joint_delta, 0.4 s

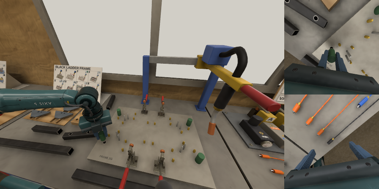R joints 103 125 -99 129 -95 95 -147, 192 -496 73, 1 0 -100, -50 -87 0, 110. L joints 105 66 -109 130 -88 82 -82, 342 248 72, -1 -1 -100, 57 -82 0, 23. Torso joints 377. Base. Camera 117 17 464, 83 16 -54, 19 -98 0

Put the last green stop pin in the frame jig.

L496501499500497496499490 B500500500
